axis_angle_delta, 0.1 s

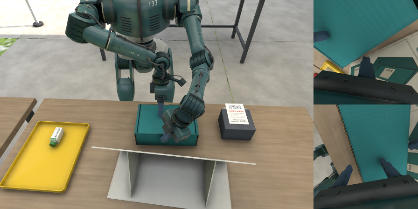R 441 61 85, 21 -3 -98, 97 -13 21, 82. L 600 57 78, -6 -41 -91, 90 38 -23, 0. Base. Camera 1037 6 731, -69 4 -72, 9 100 -3

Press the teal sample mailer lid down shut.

right position: 0.0 -0.3 2.8; rotation: 0.61 0.72 0.33 0.1
left position: 0.2 0.2 2.5; rotation: -0.17 -0.87 -0.45 0.6; gripper: 3.9
base: 0.0 0.0 0.0
